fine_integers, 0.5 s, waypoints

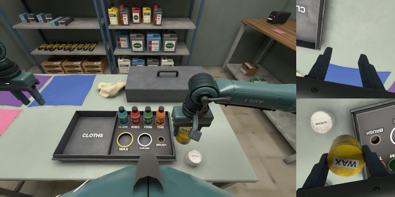R 347 -132 128, 0 0 -100, 1 100 0, 58. L 446 439 187, 0 1 -100, 2 100 1, 48. Base. Head 0 45. Camera 111 0 539, 71 0 -71, 0 -100 0
34666,-13249,12806,99,31398,-58,5770,44556,43872,18662,-253,-31370,-140,4782,0,0,0,3,7855

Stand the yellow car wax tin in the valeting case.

36921,5940,12828,91,31382,-1,5373,44554,43874,18652,-253,-31371,-124,4782,-12,-3,0,-8,7836
